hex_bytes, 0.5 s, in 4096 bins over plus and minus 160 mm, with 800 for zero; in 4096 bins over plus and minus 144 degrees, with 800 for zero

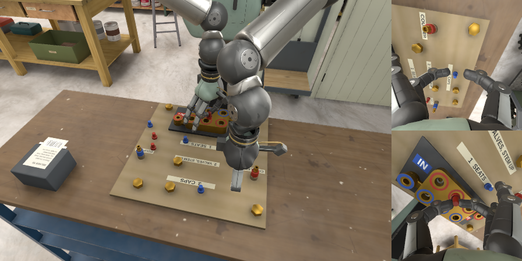R 34 525 594, -2 100 -2, -79 -3 -61, 7, tips 0 -14 128, 23 79 145, 0 10 130, -23 80 145. L 91 499 331, 0 100 4, -18 4 -98, 23, tips 0 21 129, 23 -102 129, 0 -19 131, -23 -102 129. Base. Camera 618, -1 71 70, 100 2 0

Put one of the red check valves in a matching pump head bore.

7E9806844800800800FFF8008008008008008008008008008008008007FC800800800800800CFD800800800800800800800800800800800800800800800
